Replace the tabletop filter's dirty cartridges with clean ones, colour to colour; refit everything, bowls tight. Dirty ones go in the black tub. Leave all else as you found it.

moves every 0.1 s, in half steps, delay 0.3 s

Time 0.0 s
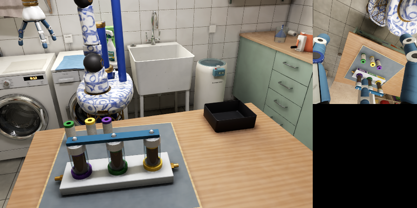C528 R370563514501600500599499511142t500418647i571541647m429541647e406523583

hold
R500494500
R500480500e500482500
R500464500e500464500
R500452500e500454500
R500448500e500456498
R500452500e500456498
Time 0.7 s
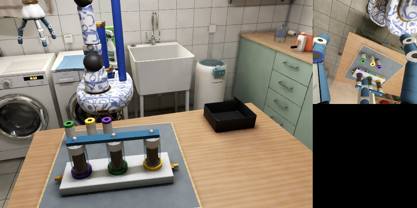C528 R370560514500600500599500511142t500418647i571541647m429541647e406522583

R500462500e500456502
R500478500e500464504
hold
hold
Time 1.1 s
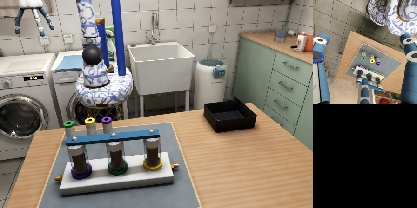C528 R370549514500600500599500511142t500418647i571541647m429541647e406513583

hold
hold
hold
B502502500
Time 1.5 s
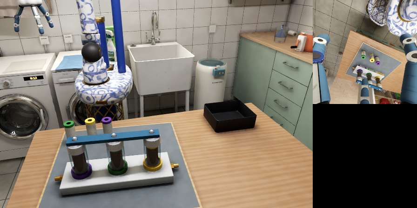C528 R370548514501600500599499511142t500418647i571541647m429541647e406508583

B509509501
B520518502
B530527503
B536533504
B540537504
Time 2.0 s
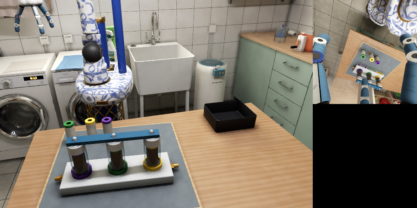C528 R372548512501600500599499512142t500418647i571541647m429541647e407508582

B541538504
B540536504
B535532504
B527525503
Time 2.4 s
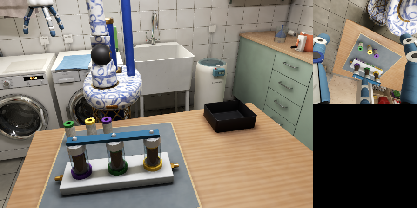C528 R389548498501600500599499513142t500418647i571541647m429541647e422508569

B517517502
B508507501
hold
hold
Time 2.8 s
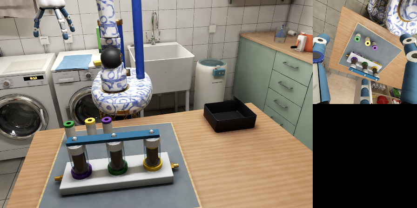C528 R405548485500600500599500514142t500418647i571541647m429541647e437508556

hold
hold
hold
hold
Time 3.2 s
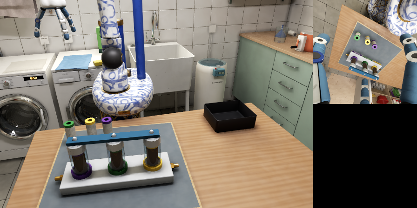C528 R405548484501600500599499514142t500418647i571541647m429541647e439508555

R511510485500510500500t500505500i495497500m505497500
R527522464500520500500t500511500i491495500m509495500
R545538439500534500500t500511500i490494500m510494500
R558550420500546500500t500509499i491495499m509495499
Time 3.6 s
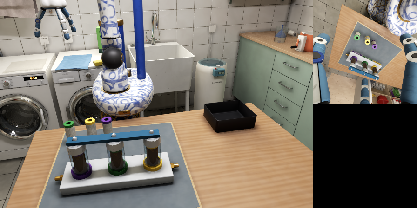C528 R405548484500600500599500513142t500418647i571541647m430541647e439508555

R567558409500552500500t500507500i491495500m509495500
R569560405498554500500t500505500i490494500m510495500
R571562403498556500500t500506500i490494500m510494500
R571562403498558500500t500507500i490494500m510494500
